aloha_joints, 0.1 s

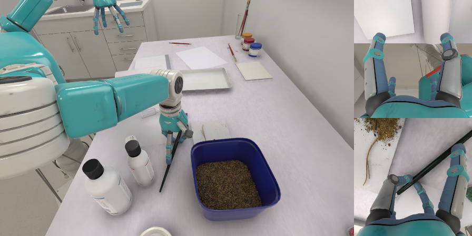R joints 91 119 -102 124 -85 68 80, 308 -519 14, 2 -4 -100, -51 86 -4, 9, tips 0 -11 123, 88 0 115, 0 11 123, -88 0 115. L joints 128 26 -76 72 -59 99 -14, 417 -36 262, 0 0 -100, 0 -100 0, 126, tips 0 73 123, 73 0 123, 0 -73 123, -73 0 123. Torso joints 288. Camera 88 -803 444, 46 57 -68, 72 -69 -8
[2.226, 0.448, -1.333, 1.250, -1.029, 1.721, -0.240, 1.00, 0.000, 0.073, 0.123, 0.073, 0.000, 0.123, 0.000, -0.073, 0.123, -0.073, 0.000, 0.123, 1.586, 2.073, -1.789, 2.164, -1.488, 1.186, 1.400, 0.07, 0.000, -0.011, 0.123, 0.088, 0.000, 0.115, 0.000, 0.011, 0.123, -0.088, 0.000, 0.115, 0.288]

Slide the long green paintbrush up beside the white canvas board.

[2.226, 0.447, -1.333, 1.248, -1.029, 1.722, -0.241, 1.00, 0.000, 0.073, 0.123, 0.073, 0.000, 0.123, 0.000, -0.073, 0.123, -0.073, 0.000, 0.123, 1.588, 2.005, -1.776, 2.111, -1.453, 1.188, 1.416, 0.00, 0.000, -0.007, 0.121, 0.087, 0.000, 0.116, 0.000, 0.006, 0.120, -0.091, 0.000, 0.112, 0.288]
